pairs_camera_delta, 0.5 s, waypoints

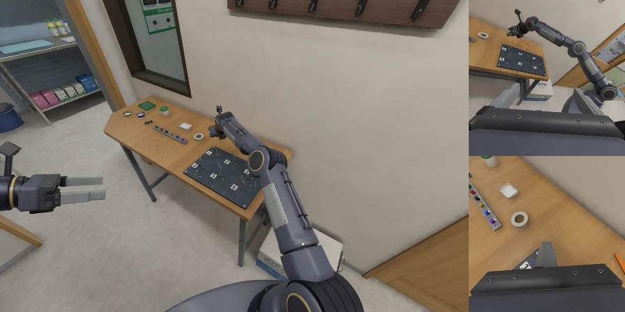R -86 -113 995, -22 14 97, 94 -24 24, 0. L -334 76 459, 79 3 61, 60 15 -78, 110. Camera 1558, 0 -71 -70

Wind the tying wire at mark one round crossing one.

R: position x=-87 y=+41 z=-39 rotation rx=+0.0 ry=+9.1 rz=-1.9 grip=+1 | L: position x=+0 y=+0 z=+0 rotation rx=+0.1 ry=+0.0 rz=+0.0
